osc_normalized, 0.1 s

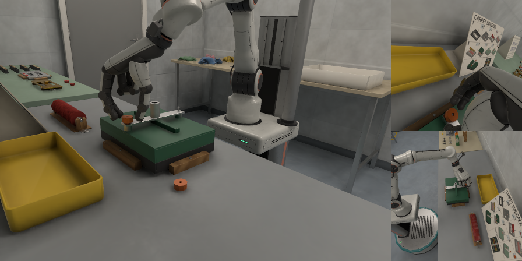R 692 95 940, 1 1 -100, 53 -85 -1, 43, tips 21 34 177, 34 99 178, 9 98 178, -14 57 94, -30 55 85. Camera 1016 686 1145, -65 -67 -35, -73 68 4

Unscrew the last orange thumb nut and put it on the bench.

[-0.002, 0.002, -0.001, -0.004, 0.000, -0.238, 0.37, 0.000, 0.000, 0.000, 0.000, 0.000, 0.000, 0.000, 0.000, 0.000, 0.000, 0.000, 0.000, 0.000, 0.000, 0.000]
